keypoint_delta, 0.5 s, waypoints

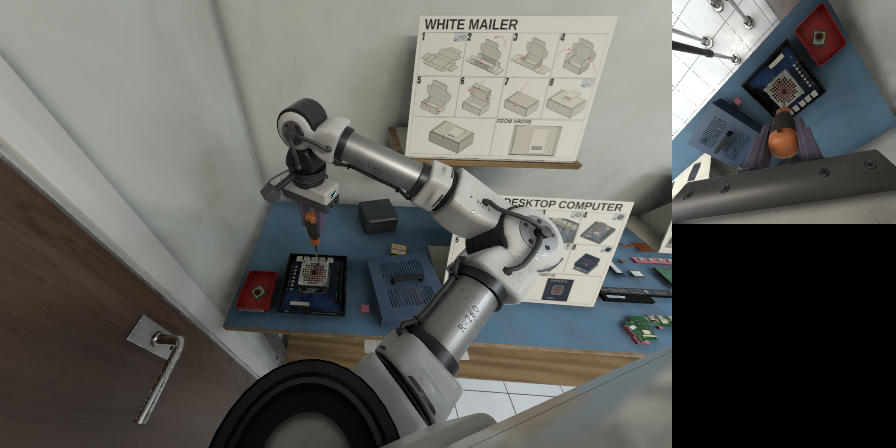R -53 365 366, 0 100 0, -85 0 53, 31. Base. Head -16 45. Camera 620, 0 71 71, 100 0 0

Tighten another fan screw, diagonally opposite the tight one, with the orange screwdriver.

R525503521493500548509500451 E500500
